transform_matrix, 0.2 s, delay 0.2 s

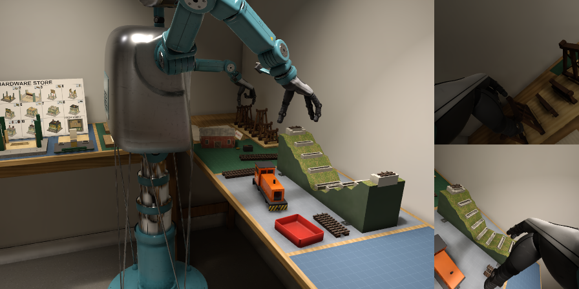R 372 -428 307, 0 0 -100, 100 0 0, 96, tips 15 -12 123, 21 106 124, 4 106 125. L 605 470 149, 0 0 -100, -100 -2 0, 44, tips 15 -6 125, 15 -87 125, 6 -44 74. Base. Camera -256 -1431 608, 33 89 -32, 94 -34 2
right matrix: 0.000 1.000 0.001 0.372 1.000 0.000 0.000 -0.428 0.000 0.001 -1.000 0.307; gripper: 0.096; thumb: 0.015 -0.012 0.123; index: 0.021 0.106 0.124; middle: 0.004 0.106 0.125
left matrix: 0.024 -1.000 -0.002 0.605 -1.000 -0.024 0.000 0.470 0.000 0.002 -1.000 0.149; gripper: 0.044; thumb: 0.015 -0.006 0.125; index: 0.015 -0.087 0.125; middle: 0.006 -0.044 0.074
base: 0.000 0.000 0.000

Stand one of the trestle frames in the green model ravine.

right matrix: 0.000 1.000 0.001 0.372 1.000 0.000 0.000 -0.429 0.000 0.001 -1.000 0.307
left matrix: 0.024 -1.000 -0.002 0.605 -1.000 -0.024 0.000 0.470 0.000 0.002 -1.000 0.140; gripper: 0.036; thumb: 0.015 -0.011 0.124; index: 0.015 -0.079 0.125
